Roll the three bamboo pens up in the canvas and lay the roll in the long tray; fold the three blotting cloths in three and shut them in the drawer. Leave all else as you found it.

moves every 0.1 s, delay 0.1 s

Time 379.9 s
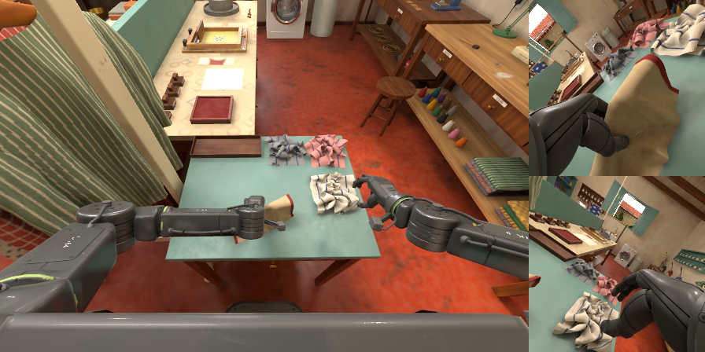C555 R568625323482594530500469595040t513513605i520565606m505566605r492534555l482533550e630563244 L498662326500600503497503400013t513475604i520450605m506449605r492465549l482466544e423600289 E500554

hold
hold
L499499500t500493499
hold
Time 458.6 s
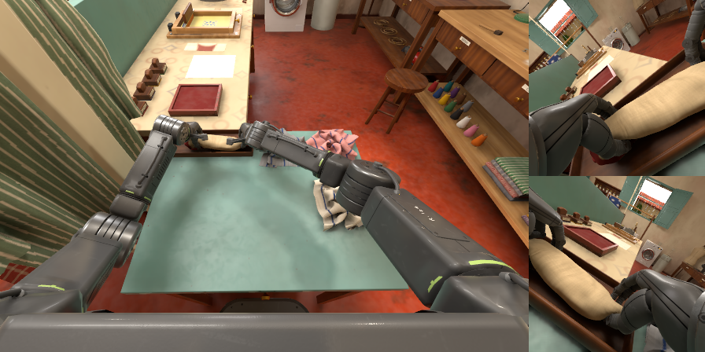C555 R482636385471594517493480598019t513524604i520556605m505555605r492534555l482533549e553587304 L442637385503599512507512401028t512481605i520440605m505441606r492466556l482468549e424605284 E500554

R501498500499500500500t500495500i500505500m500505500 L501498500499500500500t500506500i500494500m500494500r500500499
Rt500497500i500503500m500502500 Lt500501500i500499500m500499500
R500498500499500500500t500496500i500504500m500504500 L500498500499500500500t500506500i500494500m500494500
R500498499499500500500 L500498500499500500500t500501500i500499500m500499500
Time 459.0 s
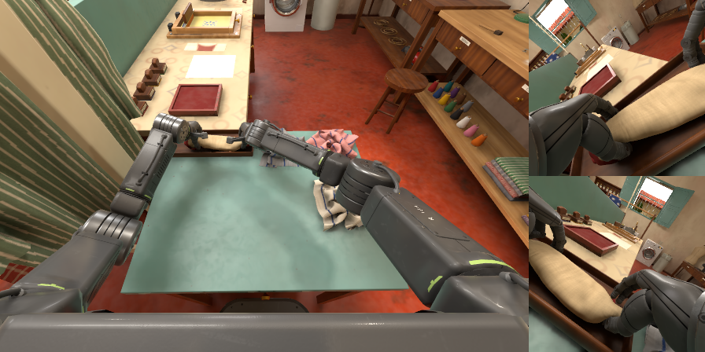C555 R482636385471594516493481598029t513519604i520560605m505560605r492534555l482533550e552587305 L442637386503599510507510401036t512485605i520437606m505437606r492466555l482468550e424604285 E500554

R501498499498500500500t500496500i500504500m500505500 Lt500506500i500494500m500494500
Rm500503500 L501498500499500500500t500501500i500499500m500499500
R501498499t500495500i500504500m500504500 L501498500t500506500i500494500m500494500
R501498499499500500500 L501498501499500500500t500509500i500491500m500491500
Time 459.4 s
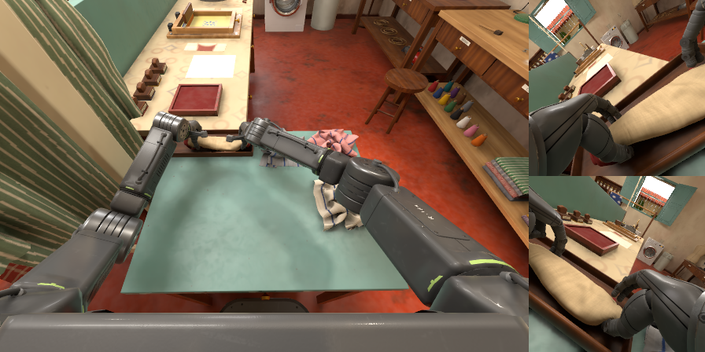C555 R482636385471595514493483598037t512515604i520564605m505564605r492534555l482533550e552586305 L442637386503600509507509401044t512489605i520432606m505432606r492466555l482468550e424604286 E500554

L501498500498500500500
R501498499 L501498500
R501499499499500500500
hold
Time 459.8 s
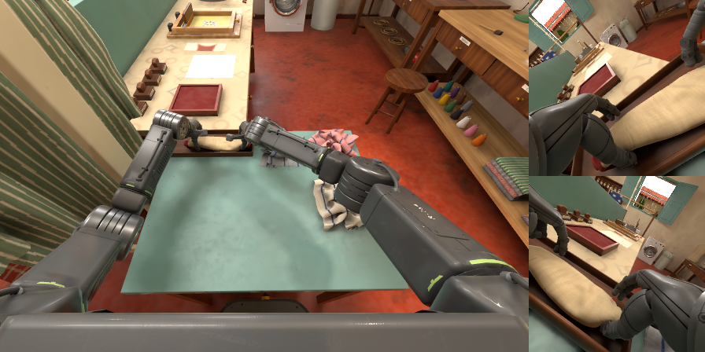C555 R482635385471595513493484598042t512512604i520566605m505567605r492534555l482533550e552586305 L442636386503600507507507400061t512497605i520424606m505424606r492466555l482468550e425603287 E500554

R501499499
hold
hold
hold
hold
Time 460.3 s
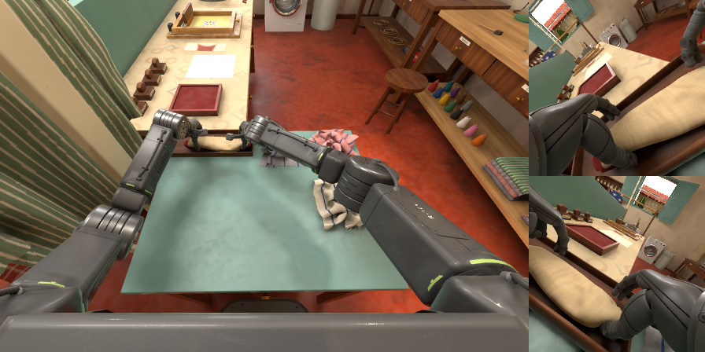C555 R482635385471595512493485599042t512512604i520566605m505567605r492534555l482533550e551585305 L442636386503600507507507400062t512498605i520424606m505423606r492466555l482468550e425603287 E500554

R501499500
hold
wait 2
R500496499 L500496499
R500493499 L500493499
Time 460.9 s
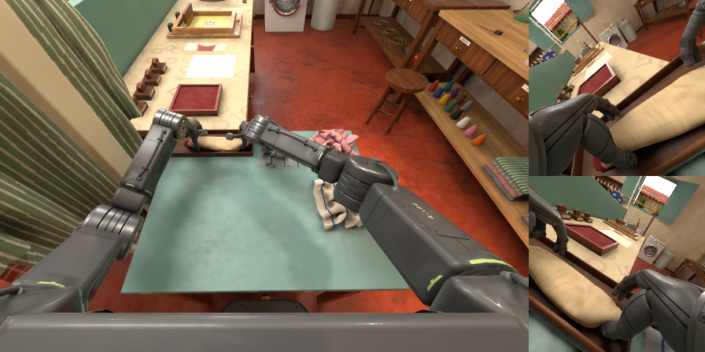C555 R482635386471595512493485599042t512512604i520566605m505567605r492534555l482533550e551585305 L442636386503600507507507400062t512498605i520424606m505423606r492466555l482468550e425603287 E500554

R500489499 L501489499
R501487498 L501487499
R502486498 L501485499
R502486498 L501485499
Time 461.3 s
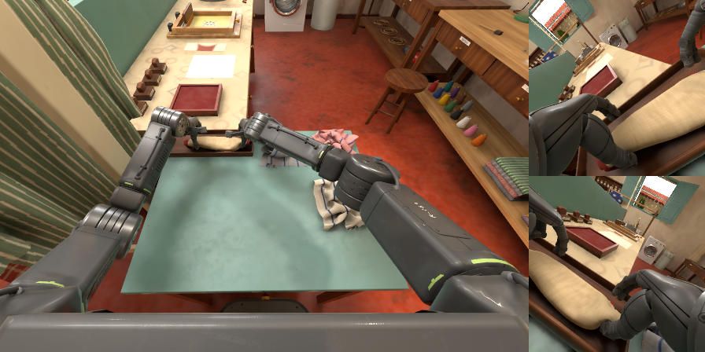C555 R482633386471595512493485599042t512512604i520566605m505567605r492534555l482533550e552584306 L442633386503600507507507400062t512498605i520424606m505423606r492466555l482468550e425602287 E500554

R501485499 L501485499
R500485499 L501485498
R500485499 L501485499
R501485499 L501485499
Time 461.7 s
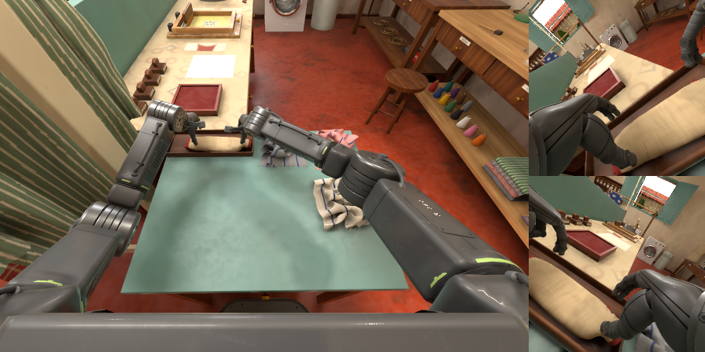C555 R482628386471595512493485599042t512512604i520566605m505567605r492534555l482533550e553583306 L442629386503600507507507400062t512498605i520424606m505423606r492466555l482468550e424601288 E500554

R501487499 L501487499
R501489499 L501489499
hold
hold
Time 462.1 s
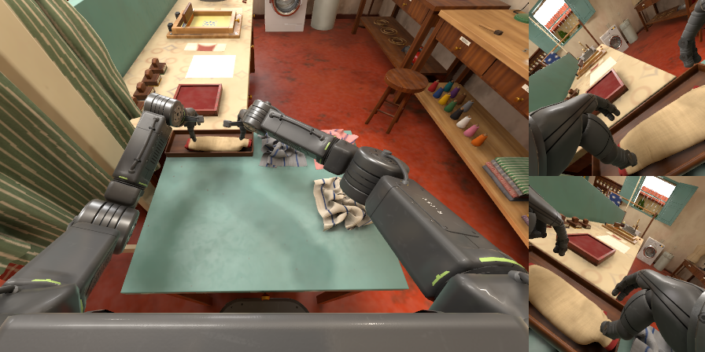C555 R482624386471595512493485599042t512512604i520566605m505567605r492534555l482533550e554581307 L442624386503600507507507400062t512498605i520424606m505423606r492466555l482468550e424600289 E500554

hold
hold
R506495494502501499500t500506500i500495500m500495500 L502494493501500501500t501497500i500503500m500505500
R512490489503501498500 L505490487503500501500
R519485483504502497500i500495500m500495500e528499499 L508484479505500501500
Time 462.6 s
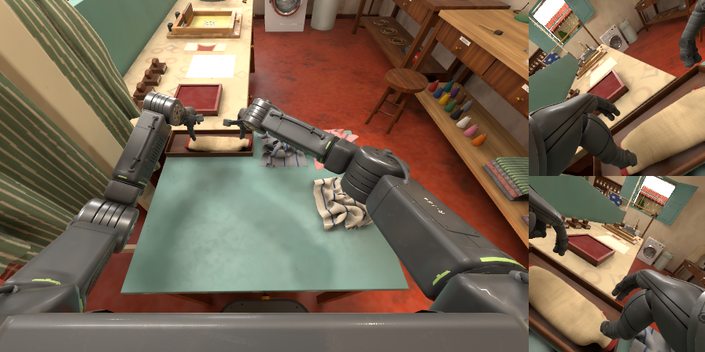C555 R482623386472595513493485599040t512513604i520565605m505566605r492534555l482533550e555581307 L442623386503600507507507400061t512497605i520424606m505424606r492466555l482468550e423600289 E500554

R524483480505502497500t500504500i500496500m500495500e533498498 L510480474506501500500t500497500i500503500m500503500
R528484479505502497500t500503500i500496500m500495500 L510480472506501500500t500497500
R530488479505502496500t500503500i500496500m500495500 L510482472506501500500i500500499m500502499
R532494480505502496500t500503500i500496500m500495500 L509486474505501501500t500493500i500502500m500504499r500500498l500499498
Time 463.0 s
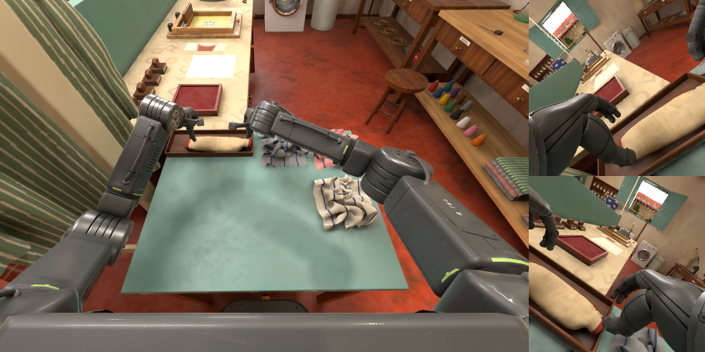C555 R490618380475595519495479598028t513519604i520559605m505559605r492534555l482533550e566581307 L445618379502599514506514401053t513494605i520428606m505429606r492466555l482468550e420604284 E500554

R533499480505502496500t500503500i500496500m500495500 L510489476504502500500t500501500i500499500m500500499r499500500l500499500
R536504480504502497500t500503500i500496500m500495500 L509491478503502500500t500496500i500503500m500501500
R538508480503503497500t500504500i500496500m500495500 L508493478503502500500t500502500i500501500m500498501r500500501l500500501
R539511481503503497500t500504500i500496500m500495500e534504484 L508493479503502500500
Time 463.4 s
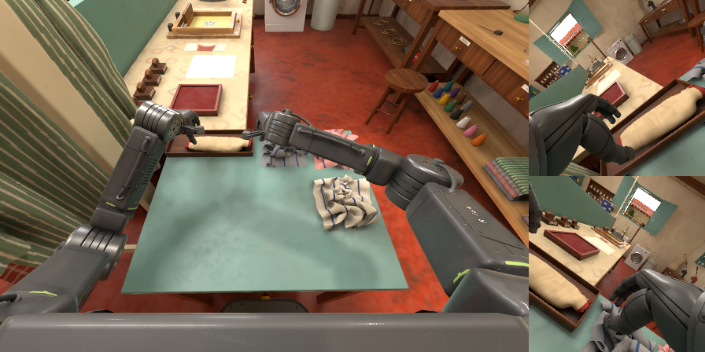C555 R501617374480595525496473596019t513522604i520554605m505553605r492534555l482533550e578583303 L448613371502598520505519402049t513491605i520429605m505431605r491466555l482467549e418607278 E500554

R539513481503503496500t500504500i500496500m500495500 L508494480504502500500
R538515483503503496500t500504500i500495500m500495500 L508495480503502500500m500499500
R534516485503503497500t500504500i500495500m500495500 L507495479503501500500
R529517488504503497500t500504500i500495500m500495500 L507495477503501500500
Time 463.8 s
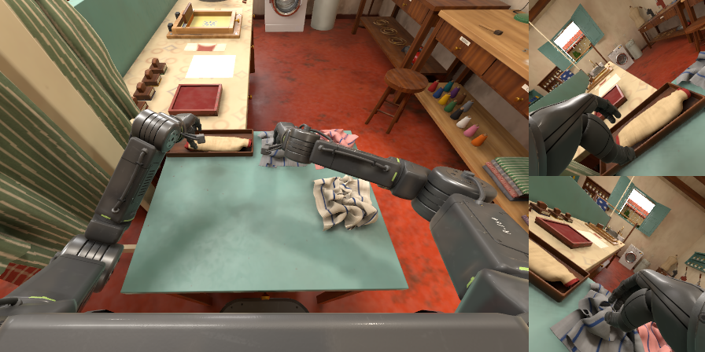C555 R514621368485594530498470595009t513526604i520549605m505547605r492534555l482533550e589585297 L451611364503597524502524403050t513492605i520430605m505430606r492466555l482467550e416609273 E500554

R523517491504502497500t500504500i500495500 L507494476504502500500
R517517495t500504500i500495500 L507494473505502500500
R512518497501501498500t500504500 L506494470506501499500
R509518499t500504500 L506495467506500499500
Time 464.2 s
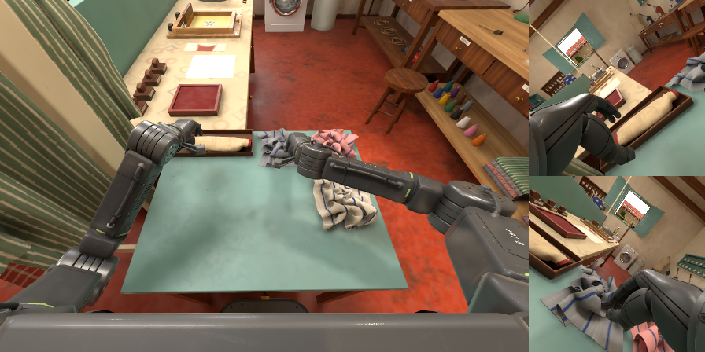C555 R523626365489593534500466594000t513530604i520544606m505542605r492534555l482533550e595587291 L453610358503596527501527404050t513492605i520430605m505429606r492466555l482467550e414611268 E500554

R506519500t500504500 L506495465506500499500
R504516501t500501499i499499499m500499499e498503499 L505495468505501499500
R502514501t500506498i499497499m499497498r500500499l500500499 L504496474504501499500
Rt500505498r500500497l501500498 L502497484
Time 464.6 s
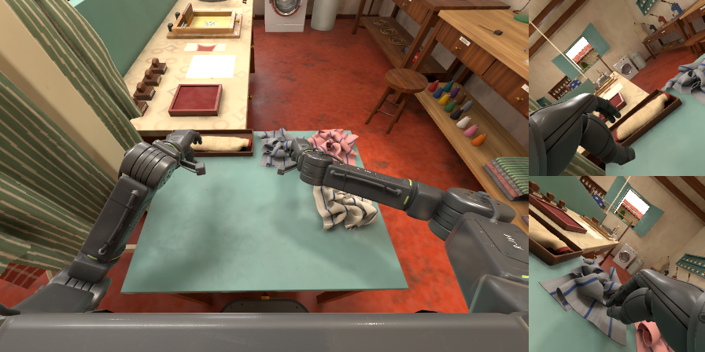C555 R526633365490593534500466594000t513534605i520542605m506542605r492534555l482533550e595590290 L455608345504593535501535406050t513492605i520430605m505429606r492466555l482467550e412614259 E500554

Rt500504499m500498499 L501499492501500500500
Rl501500498
R500500499r500500498
Rl500501499
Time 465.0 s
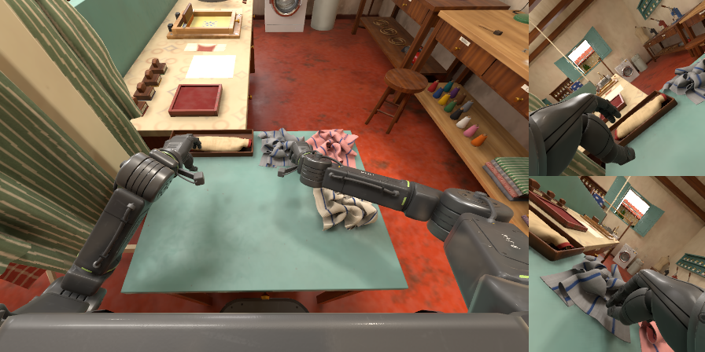C555 R526636365490593534500466594000t513534604i520541605m505541605r492534553l483533547e595590290 L456607342505593537500537407050t513492605i520430605m505429606r492466555l482467550e411615255 E500554

Rr500501498l500501499
hold
L500500499
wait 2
R500500500
R500503500
R500505499
